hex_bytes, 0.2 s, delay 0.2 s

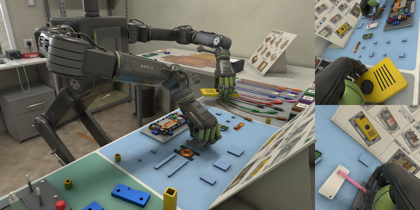R 143 378 577, 3 100 -3, 75 -4 -66, 5, tips 18 33 106, 18 62 108, 7 44 72, -10 40 63, -22 40 56. L 276 335 927, -3 100 0, -2 0 100, 67, tips 16 -7 124, 21 -90 125, 4 -90 125, -13 -90 121, -27 -85 109. Base. Camera 388, 0 40 92, 100 -1 0

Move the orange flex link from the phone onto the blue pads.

7FE80A7A9800800800F228008008008008008008008008008008008008008008008008008008008008007497EB8008008008008007F980B80D800800800800800800800800800
